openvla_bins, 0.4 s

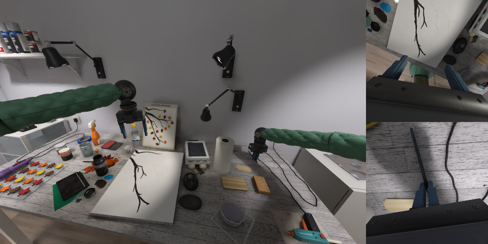R 533 269 949, 0 91 41, 100 0 0, 7. L -229 60 618, 7 91 40, 99 -12 11, 87. Base. Head -10 24. Camera 1435, 0 -91 -41

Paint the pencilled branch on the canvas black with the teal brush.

97 78 85 136 106 124 0 154 136 129 126 154 105 92 128 128 128 128 128
